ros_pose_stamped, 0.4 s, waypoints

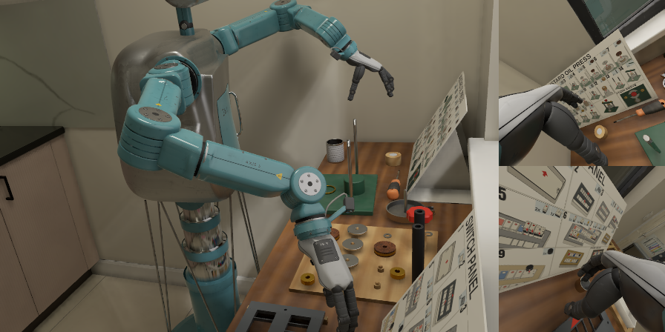R 391 -621 105, 0 0 -100, 29 -96 0, 55, tips 15 12 125, 23 82 126, 6 82 125. L 543 166 262, 0 0 -100, -100 -8 0, 96, tips 15 12 123, 24 -105 124, 6 -106 125. Base. Camera 380 -1303 680, -14 91 -39, 99 10 -12
right_pose: {position: {x: 0.3906, y: -0.6212, z: 0.1053}, orientation: {x: -0.989, y: -0.148, z: 0.000, w: 0.002}}
right_gripper: {position: 0.0552}
right_thumb: {thumb_x: 0.0148, thumb_y: 0.0119, thumb_z: 0.1247}
right_index: {index_x: 0.0234, index_y: 0.0823, index_z: 0.1256}
right_middle: {middle_x: 0.0061, middle_y: 0.0819, middle_z: 0.1251}
left_pose: {position: {x: 0.5429, y: 0.1656, z: 0.2624}, orientation: {x: 0.734, y: -0.679, z: 0.001, w: 0.000}}
left_gripper: {position: 0.0960}
left_thumb: {thumb_x: 0.0152, thumb_y: 0.0120, thumb_z: 0.1231}
left_index: {index_x: 0.0239, index_y: -0.1054, index_z: 0.1244}
left_middle: {middle_x: 0.0060, middle_y: -0.1062, middle_z: 0.1253}
base: {forward: 0.0000, left: 0.0000, turn_left: 0.000}

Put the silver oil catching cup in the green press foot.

right_pose: {position: {x: 0.3788, y: -0.6742, z: 0.0820}, orientation: {x: -1.000, y: -0.018, z: 0.001, w: -0.002}}
right_gripper: {position: 0.0555}
right_thumb: {thumb_x: 0.0148, thumb_y: 0.0116, thumb_z: 0.1248}
right_index: {index_x: 0.0234, index_y: 0.0825, index_z: 0.1256}
right_middle: {middle_x: 0.0060, middle_y: 0.0820, middle_z: 0.1254}
left_pose: {position: {x: 0.5430, y: 0.1655, z: 0.2633}, orientation: {x: 0.734, y: -0.679, z: 0.001, w: 0.000}}
base: {forward: 0.0005, left: 0.0003, turn_left: 0.000}
